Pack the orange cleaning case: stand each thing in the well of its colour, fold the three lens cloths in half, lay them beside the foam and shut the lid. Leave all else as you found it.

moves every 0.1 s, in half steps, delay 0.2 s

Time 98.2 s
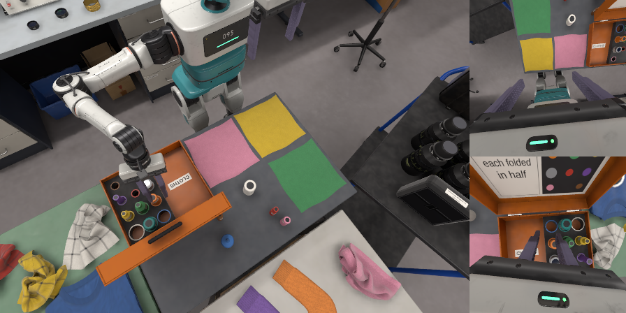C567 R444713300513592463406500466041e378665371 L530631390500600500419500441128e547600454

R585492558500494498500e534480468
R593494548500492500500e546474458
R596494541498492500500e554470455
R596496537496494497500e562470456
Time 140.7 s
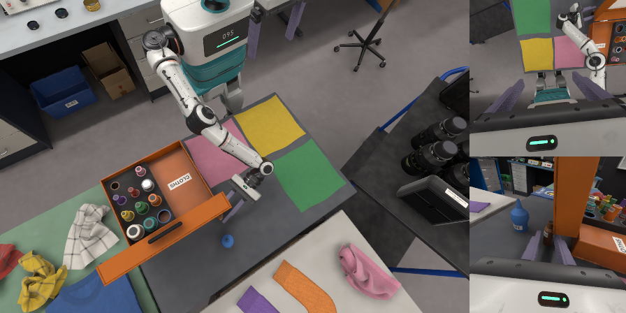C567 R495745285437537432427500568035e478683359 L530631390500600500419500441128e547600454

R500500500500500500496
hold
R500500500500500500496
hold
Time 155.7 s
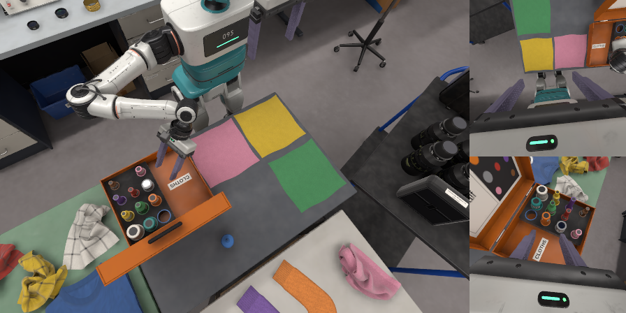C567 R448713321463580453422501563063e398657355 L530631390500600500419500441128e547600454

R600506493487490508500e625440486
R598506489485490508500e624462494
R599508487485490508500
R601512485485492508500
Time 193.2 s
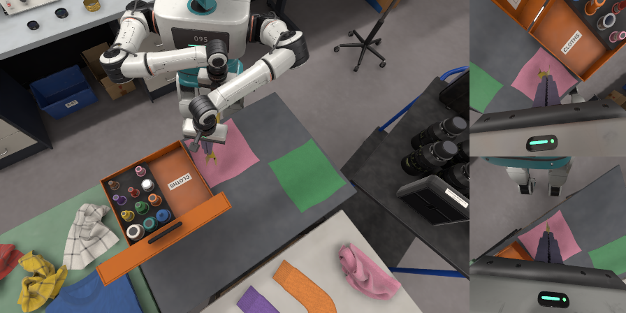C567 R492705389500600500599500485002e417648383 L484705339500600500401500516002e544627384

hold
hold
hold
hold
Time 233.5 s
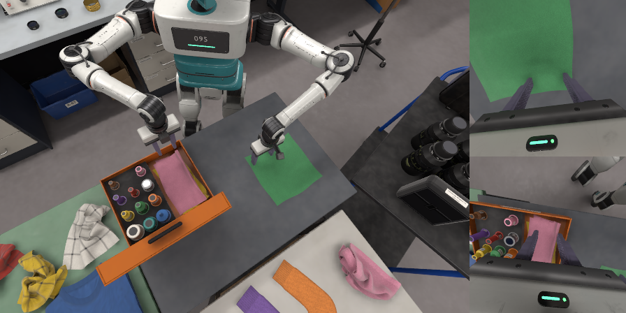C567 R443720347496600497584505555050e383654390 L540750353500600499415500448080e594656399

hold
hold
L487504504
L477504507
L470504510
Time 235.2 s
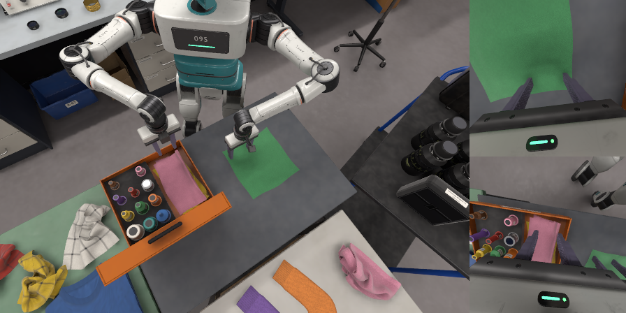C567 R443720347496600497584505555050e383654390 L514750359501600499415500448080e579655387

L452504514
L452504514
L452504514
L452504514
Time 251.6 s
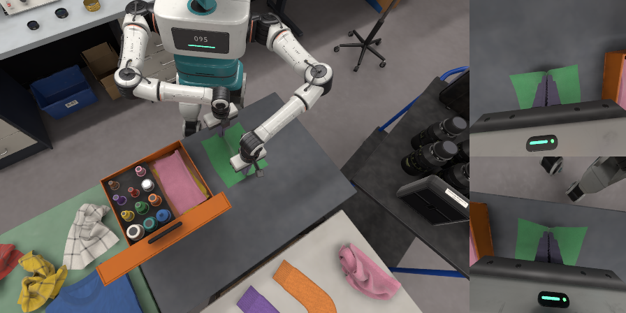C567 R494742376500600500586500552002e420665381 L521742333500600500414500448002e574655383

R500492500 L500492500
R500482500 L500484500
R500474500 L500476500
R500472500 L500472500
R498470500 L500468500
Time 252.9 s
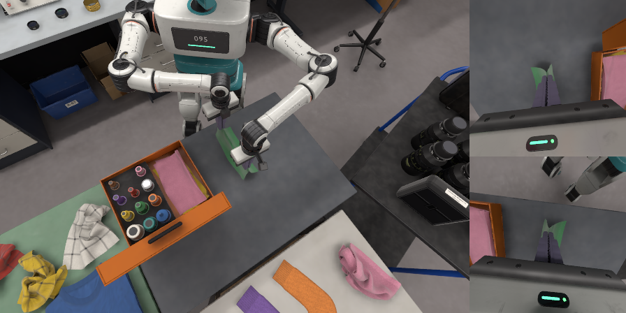C567 R494724376500600500586500552002e419656382 L520724333500600500414500448002e574647385

R490458497500500502500 L490458497499498504500
R491462495500500502500 L490462497497498504500
R490466497497500504500 L492466497
R490470497 L492470497498500502500
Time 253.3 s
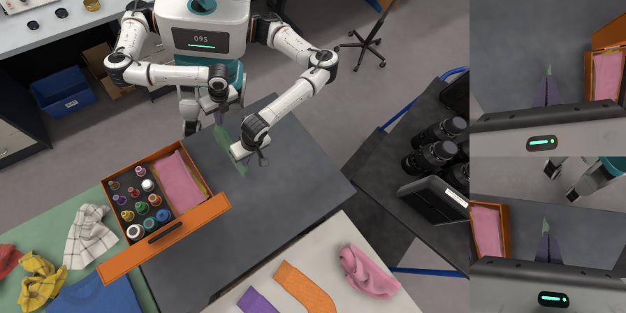C567 R493714375499600499585501552002e418651383 L519714332498600499415498448002e573644386

R490472497 L490474497
R492478497 L493476495500500502500
R494482497500498502500 L494480497500500502500
R498488498 L498488500
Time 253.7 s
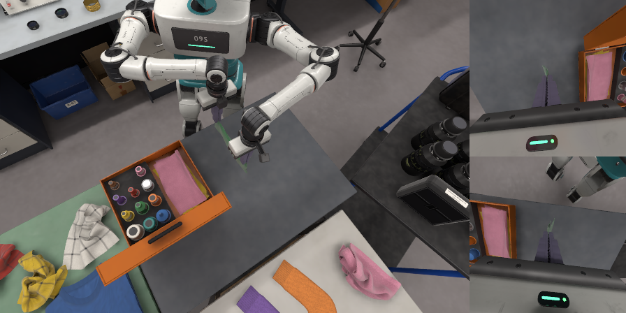C567 R490707375498600498585503552002e418647383 L517707332497600498415496448002e572641386

R500496500
hold
hold
hold
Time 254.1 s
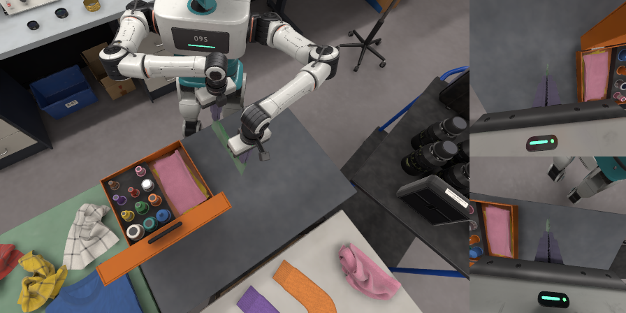C567 R490704374497600498585504553002e418646384 L516704331496600497415495448002e572640386

hold
hold
hold
hold
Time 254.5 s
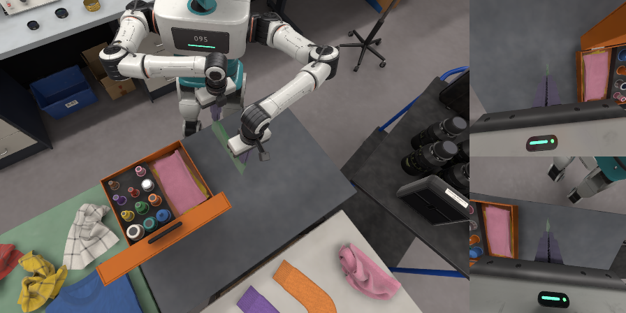C567 R490704374497600498585504553002e418646384 L516704331496600498415495448002e572640386

hold
hold
hold
hold
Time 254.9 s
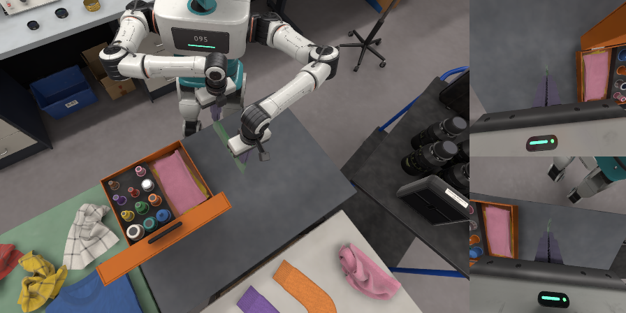C567 R490704374497600498585504553002e418646384 L516704331496600498415495448002e572640386

hold
hold
R491498495 L491500493498500502500
R481498487498500502500 L479498487497500504500
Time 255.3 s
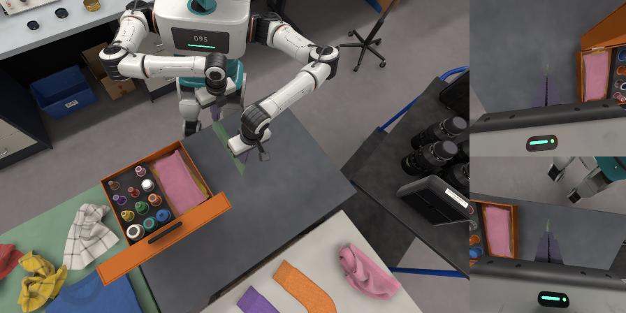C567 R490704374497600498585504553002e418646384 L516704331496600498415495448002e572640386

R474498482497500504500e483490504 L474498484497500506500e485494494
R470498482497500506500 L472498482495500505500
R466496479497500506500 L468496480495500505500
R464496479497500506500 L464496479495498507500
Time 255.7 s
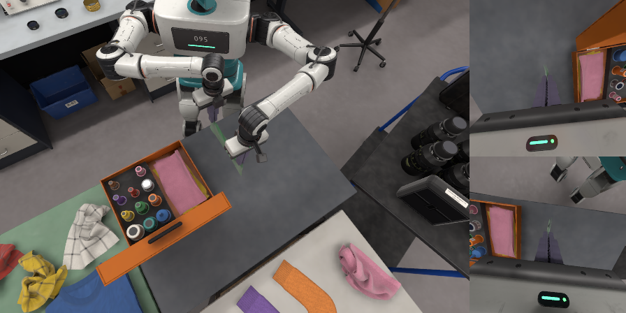C567 R486704372496600497585505553002e415645384 L512704329493600496415493448002e570640385

R459496476497500506500 L459496476495498509500
R457496474495500505500 L457496474495500509500
R453496472495500505500 L455496472493500509500
R450496469497500508500 L452496469493500509500
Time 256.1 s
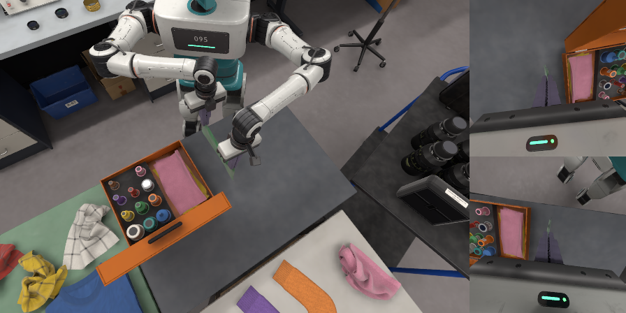C567 R478703367492600495585510552002e410644385 L505703325488599493416486447002e565640383

R446496467497498510500e471488508 L448496467493500509500
R442496464495498509500e470472514 L444496464492498511500
R440494464493500509500e468478514 L442496464492498513500
R438496462493500509500e470490510 L438496464490500515500
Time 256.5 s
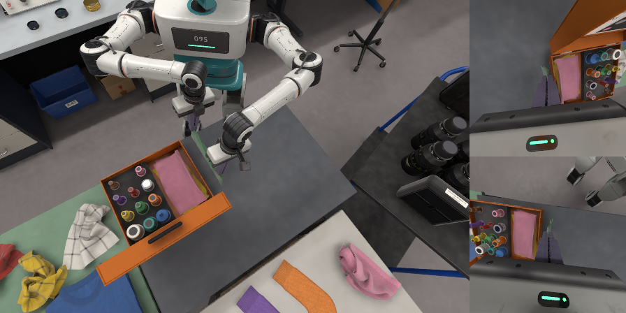C567 R467702361487599492584516553002e404643386 L494702318482598488417478448002e558642380

R438500462492498511500e473494509 L438500462488500517500
R438502462492498513500 L441502460488498517500
R440502462492500513500 L442502462488498517500
R442504464492500511500 L444504464488498517500
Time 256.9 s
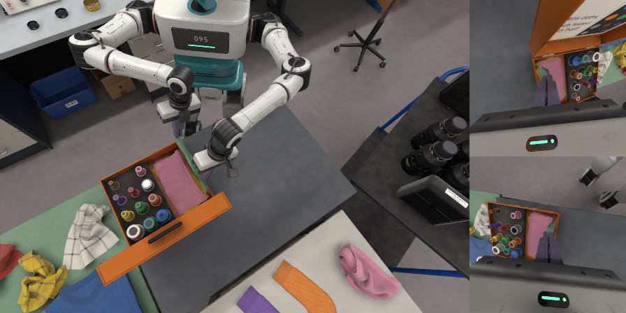C567 R454702352480597487582524552002e397640388 L481702310472594482421466450002e551645377

R448508467492500511500 L448510467490500517500
R454514470492500511500 L453516472490500515500
R461520473493500509500 L461520475490498513500
R465524477495500507500 L465522477492500511500
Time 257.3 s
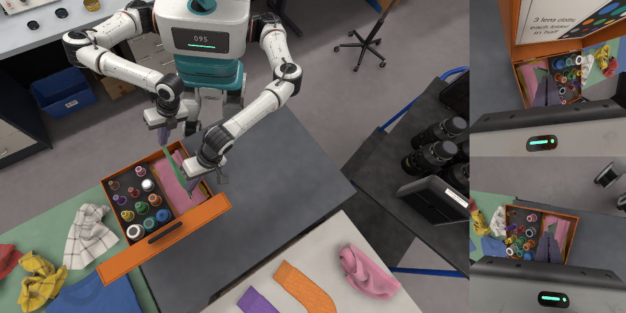C567 R441703345471594482579534551002e393640390 L468703302461588475426453452002e545649375

R468524480495500505500 L468524480495500507500
R472524482497500506500 L472524480495500505500
R476520485497498504500 L476520483497500504500
R478516485 L480516485497500504500
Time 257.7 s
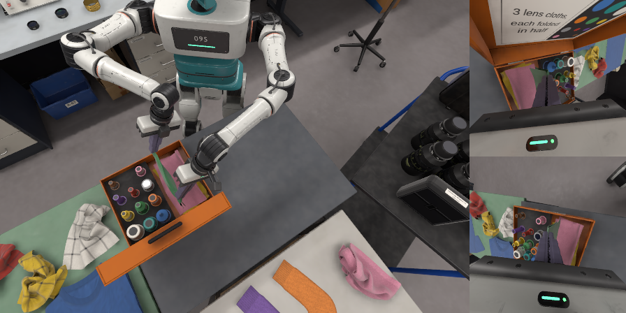C567 R433708339466591478577540550002e390642390 L460708297454583470430445454002e541654374

R481514487 L479514489
R483512490 L481512489
R485510490 L485508490
R489506492 L489506492
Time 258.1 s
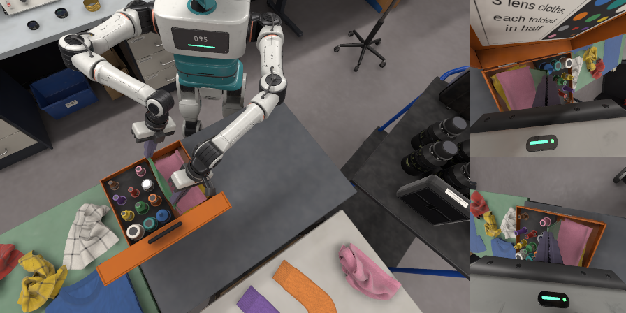C567 R428712336465591477576542550002e387645390 L455712294452582469431443456002e534658374

R495502495 L495504495
hold
R500500500
hold
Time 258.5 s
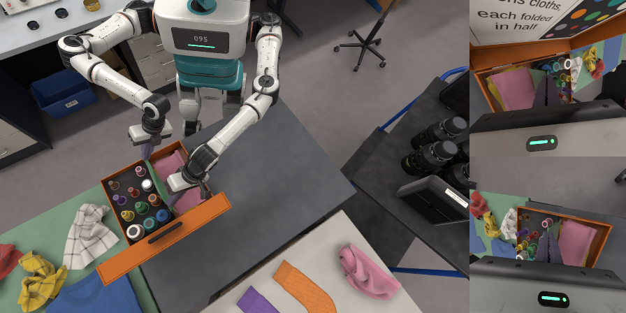C567 R425713334465591477576542550002e386645390 L453713292452582469431443456002e531659374

hold
hold
hold
hold
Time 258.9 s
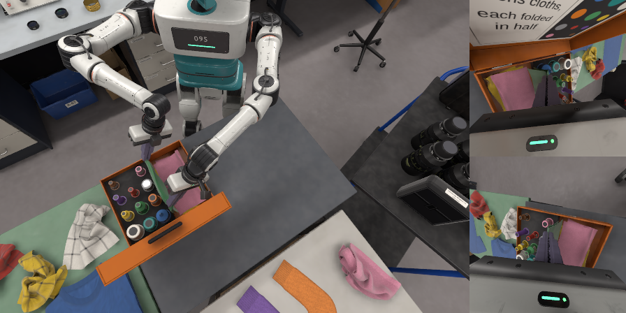C567 R425713334465591477576542550002e386645390 L453713292452582468431443456002e531659374

hold
hold
hold
hold
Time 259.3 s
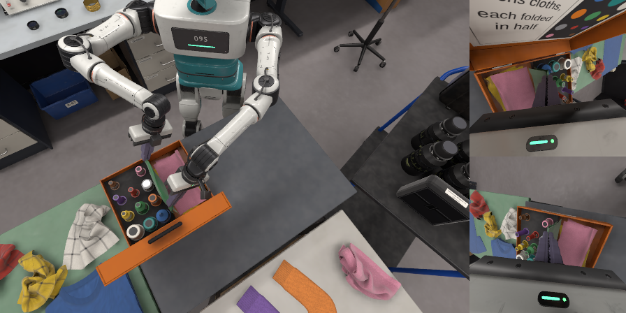C567 R425713334465591477576542550002e386645390 L453713292452582468431443456002e531659374

hold
hold
hold
hold
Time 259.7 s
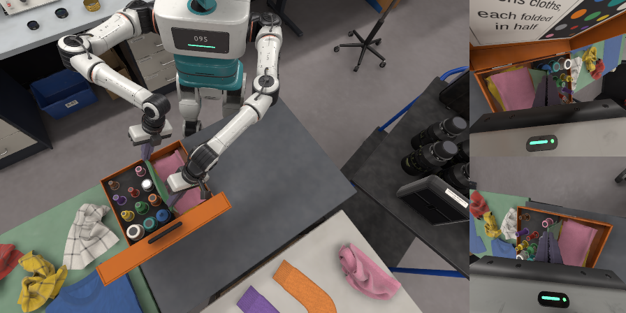C567 R425713334465591477576542550002e386645390 L453713292452582468431443456002e531659374

hold
hold
hold
hold
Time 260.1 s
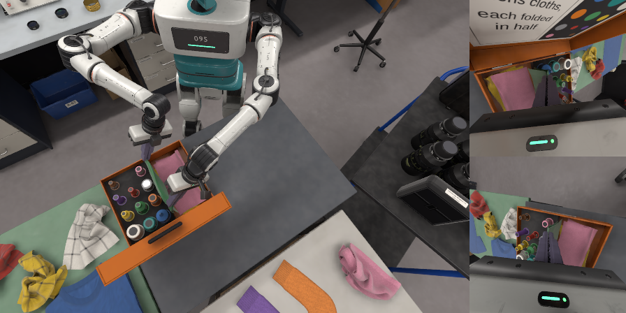C567 R425713334465591477576542550002e386645390 L453713292452582468431443456002e531659374

R502510502 L502508500502500498500
R506518503500500498500 L506518503503500496500
R507524505502500498500 L507524505503500494500
R511526508503500496500 L511526508503500494500
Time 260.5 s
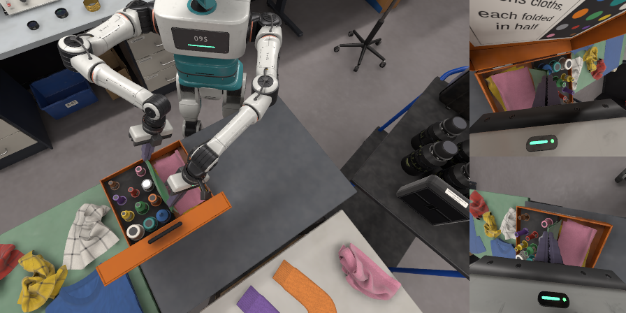C567 R426715335465591477576542550002e386646390 L453715292453583469431444455002e530660374

R517526510503500496500 L517526510505500495500
R519526513503500496500 L521526513505500495500
R522526515503500496500 L522526515505500493500
R520526515503500494500 L521526513505500493500
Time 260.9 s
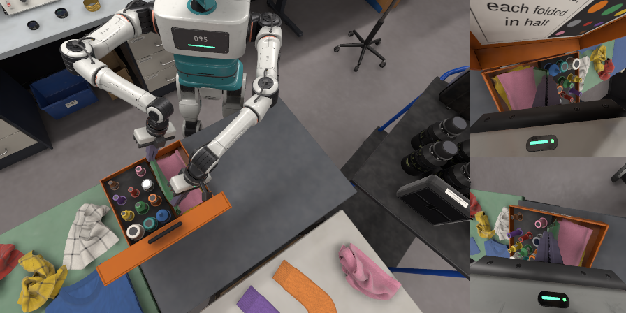C567 R429721337468592479577539550002e387649389 L457721295457586472428448453002e532661373

R520526515503500494500 L521526513505500493500
R520526515505500495500 L523526513505500493500
R522524515504500497500 L522526515505500493500
R523524513503500496500 L522524515505500493500
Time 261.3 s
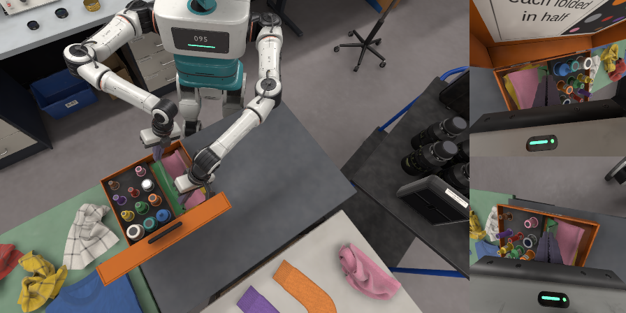C567 R433726340471594480578535551002e387651388 L461726297461589475426453452002e533662373

R522526515503500494500 L522524515507500491500
R522524515505500493500 L522524515508500489500
R522524515505500493500 L522524515508500489500
R522524515505500493500 L524524515508500487500
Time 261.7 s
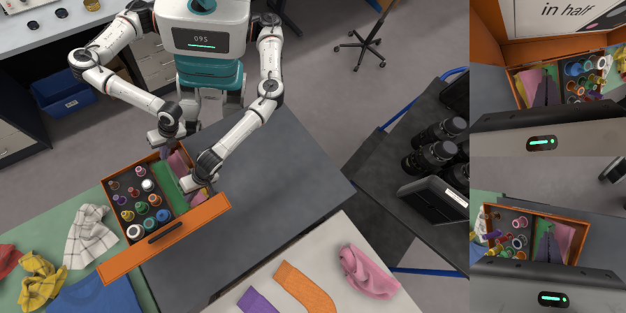C567 R438731343474595483580531552002e389654387 L466731301467592479423461450002e535663373

R524522515505500493500 L524524515508500487500
R524522515505500493500 L522522515508500489500
R520520515505500493500 L520520515508500489500
R519518513503500494500 L519518513508500489500
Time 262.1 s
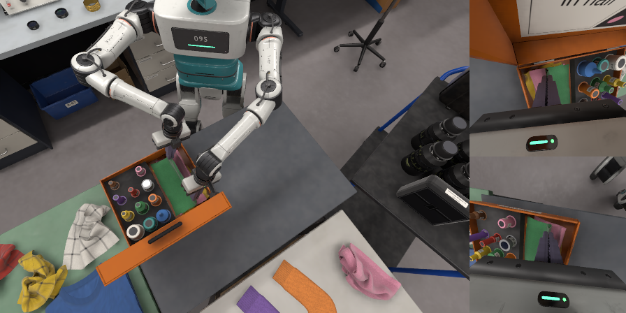C567 R443736346479597487581525553002e390658386 L471737304475596484420470448002e534664373

R515514510503500494500 L515514510505500491500
R513512508 L511512508503500494500
R507506505502500498500 L505506505
R502502502 L504502503
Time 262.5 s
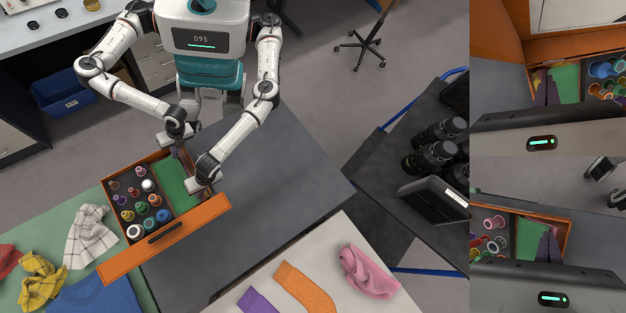C567 R447741349484598489582520554002e391661386 L475740306482598488418479447002e532665373

hold
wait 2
R500500500500500500518 L500500500500500500518
hold
hold
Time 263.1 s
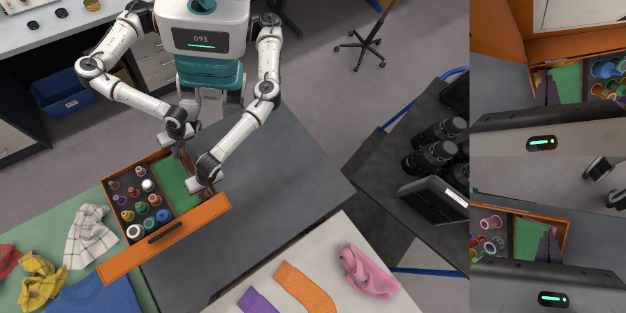C567 R448741349484598490582519554002e391661386 L475741307482598488418479447002e533665373

hold
hold
hold
R500498500 L500498500
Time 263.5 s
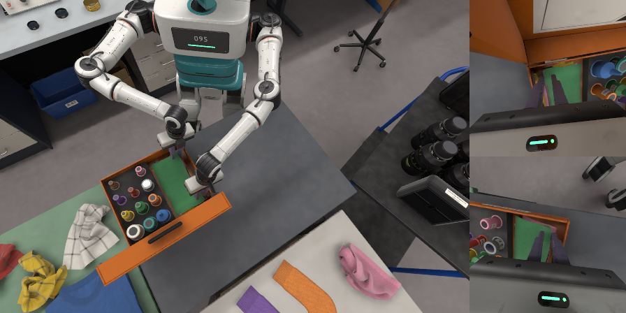C567 R448741349484598490582519554020e391661386 L475741307482598488418479447020e533665373

R500492500 L500488500
R502484500500500498500 L502478502502500498500
R502476502 L506468503
R502472502502500498500 L505462505500500498504
R504466503502500498500 L513456510
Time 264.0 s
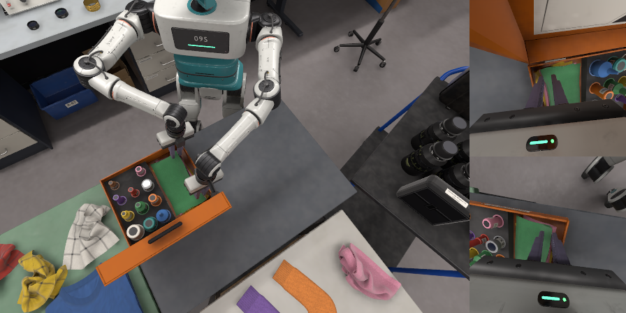C567 R448738349485598490582518554020e391660386 L476738307483598489418480447020e533663373

R504462501502500498510 L520454517502500498516e529460506
R504456501503502496500e495474505 L533456528e548458506
R500452498503504494532 L543462538503500496533
R495448495503504494500 L552464547503500496500
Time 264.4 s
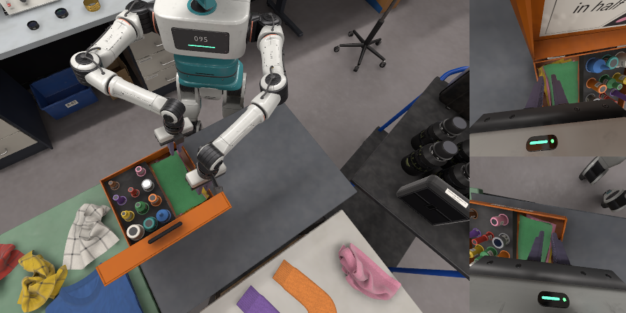C567 R449731350486599491583516554020e390657386 L479728310484598489418481446026e537657374

R491448493503506494540 L558466552504500497518
R491450491503508494522 L563468557504500497500
R491452491504506497520 L565472561503500496517
R491458491504506497500 L566478565
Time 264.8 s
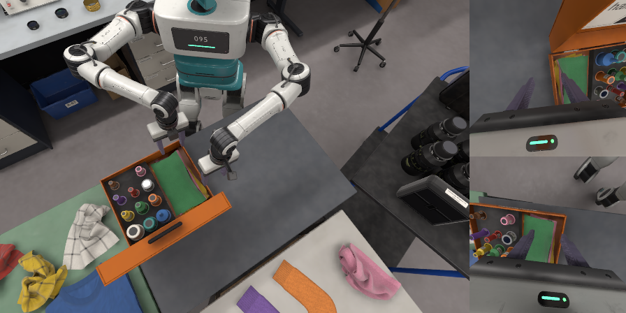C567 R447719348491599494586511551073e388652388 L491720320487599491417484446071e553649377

R493464493503506496512 L566484563502500498514
R495468493501504496500 L561488560
R495472495503504496508 L555490558504500499512
R495478495 L552492551
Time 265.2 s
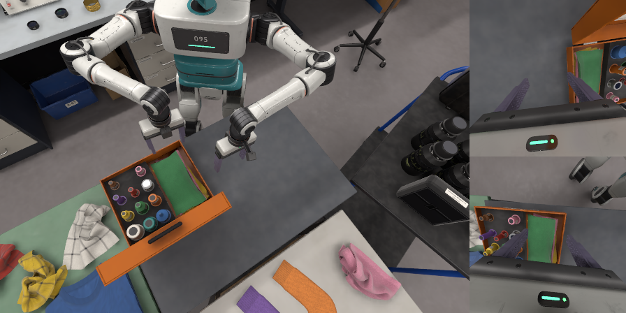C567 R446710347494600496588507547102e387648389 L505715334488599491417485446102e571644384

R497484496500502498500 L547494544502500500508e549496539
R498490498 L539496539
L534496537500500500506
L528496530
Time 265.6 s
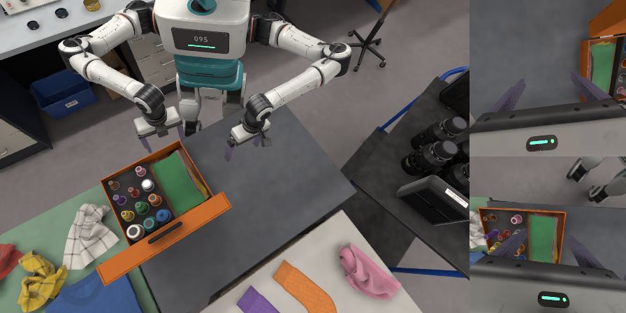C567 R445706346496600497589505545110e387647390 L516714345488599492417485446122e584644393

L521496521
L513498512
hold
hold
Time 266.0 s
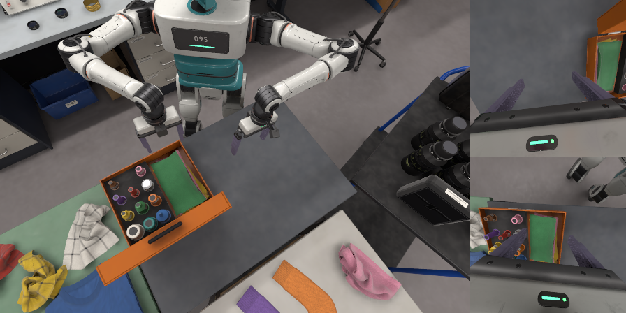C567 R445705346496600497589505545110e386647390 L522713351488599492417485446128e591644400

hold
hold
R503500496498504498500
R507500491497510496500
R510500485495518493500
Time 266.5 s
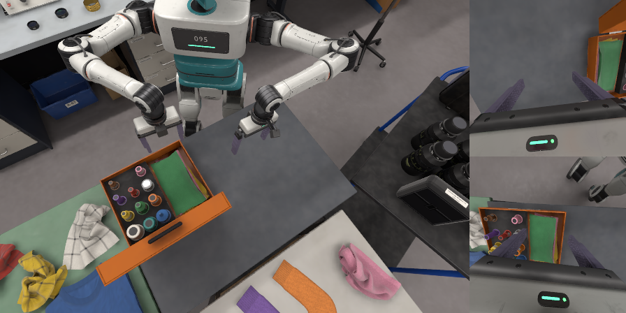C567 R445706345496600497589505544110e386647390 L522713351488599492417486446128e591644400

R513498477493526491500
R516496472492532487500
R521494466490538483500
R521492460488544480500
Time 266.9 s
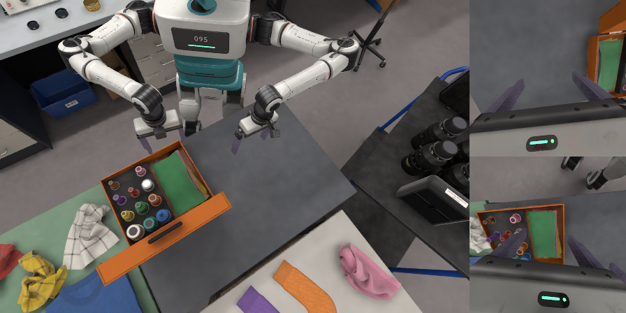C567 R447705342501600493595501530110e386647390 L522713351488599492417486446128e591644400

R524490457489548476500
R525486451489554472500
R525482447490558468500
R526476443491562464500
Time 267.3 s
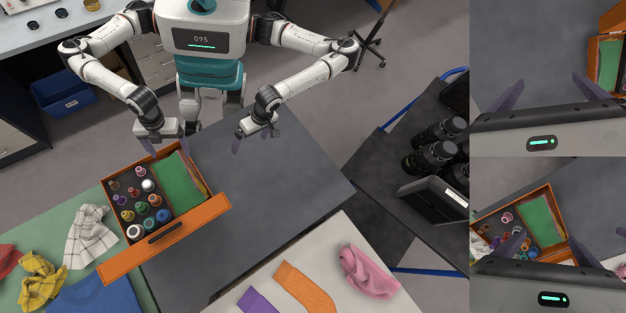C567 R452703333513598483599486496110e385648390 L522713351488599492417486446128e591644400

R522472438493564461500
R520468436494566457500
R520462436496566453500e489502505
R516456436499564449500
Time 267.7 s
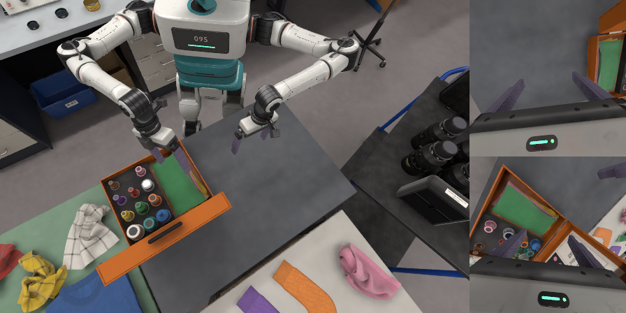C567 R457698320527591468579460454110e384650390 L522713351488599492417486446128e591644400

R513452435499564445500
R508452437501562444500
R506446438504558442500
R502444442506554440500
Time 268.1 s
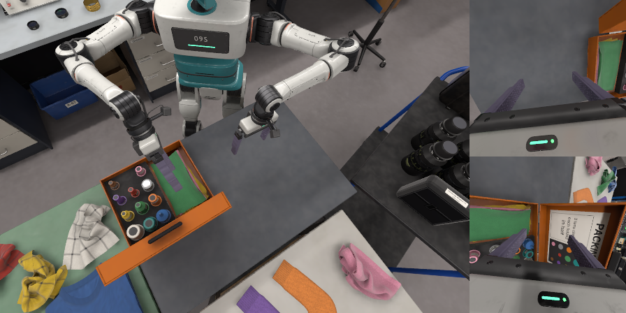C567 R461687304541575448520437425110e381652391 L522713351488599492417486446128e591644400

R497444445506548440500e492504503
R494444451506544440500e492502503
R492444457506540440500e487506506
R489446460508534442500e492506503
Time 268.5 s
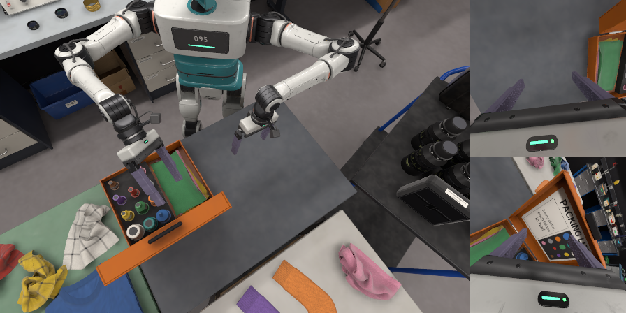C567 R460674292549557434464445425110e380653392 L522713351488599492417486446128e591644400

R489448464507530446500
R488452468506526450500
R487458474506522456500
R487462478505518460500
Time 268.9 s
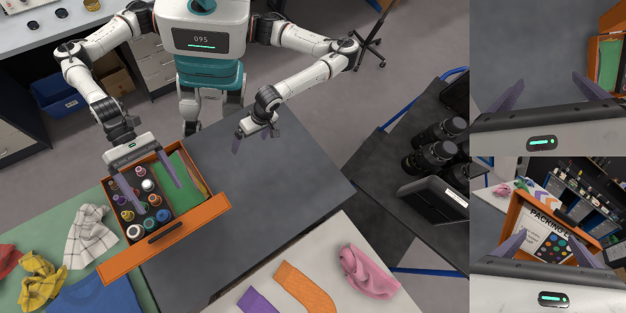C567 R458663284552540425429471436110e378654392 L522713351488599492417486446128e591645400

R488468482504514466500
R490474487504510472500e493500505
R493478489501506478500
R495484493500504486500
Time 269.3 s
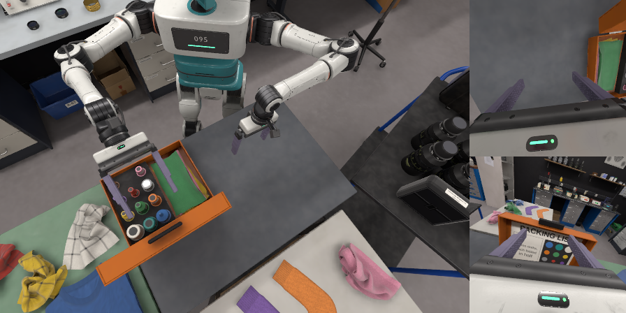C567 R456656280553530420418492443110e378656392 L522713351488599492417486446128e591645400

R496494497501502492500
hold
hold
R502500500
